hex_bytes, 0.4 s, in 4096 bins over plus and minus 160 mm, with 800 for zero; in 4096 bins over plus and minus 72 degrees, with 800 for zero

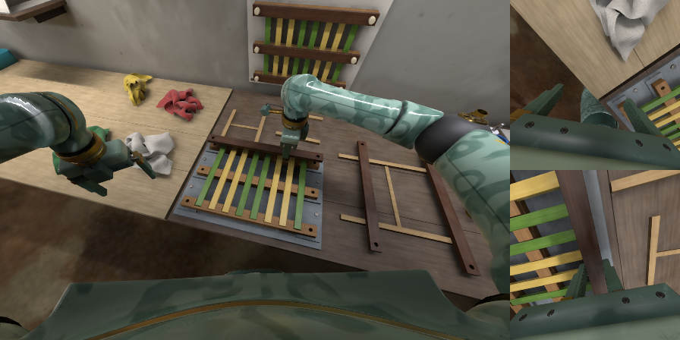R 106 443 363, 1 100 1, 24 -1 97, 29. L -333 391 213, 0 100 0, 91 0 42, 110. Base. Camera 518, 0 84 54, 100 0 0

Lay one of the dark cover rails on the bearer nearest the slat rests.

80A7FC8228047FF801FFF800800800800800800000800800800
